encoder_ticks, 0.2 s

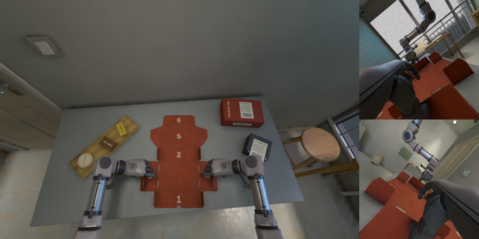R joints -5 11 96 73 -90 -89, 334 -145 81, 0 41 -91, 0 91 41, 39, tips 15 9 115, 24 82 116, 5 43 74, -11 40 66, -27 38 59. L joints -6 13 96 74 -89 -89, 333 153 81, 0 -41 -91, 0 91 -41, 40, tips 15 -8 115, 24 -82 115, 5 -44 74, -11 -40 66, -27 -38 59. Torso joints 592. Base. Head 0 63. Camera 223 0 905, 45 0 -89, 0 -100 0
1989,2178,3143,2875,1029,1038,39,15,9,115,24,82,116,5,43,74,-11,40,66,-27,38,59,1984,2194,3146,2890,1037,1038,40,15,-8,115,24,-82,115,5,-44,74,-11,-40,66,-27,-38,59,592,0,0,2048,2047,2766

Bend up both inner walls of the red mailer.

1970,2197,3263,2816,994,1135,38,15,9,115,24,82,116,5,44,74,-12,40,66,-27,38,59,1965,2218,3262,2839,1008,1133,38,15,-10,114,24,-82,116,5,-44,75,-12,-40,66,-27,-38,59,592,0,0,2048,2048,2766
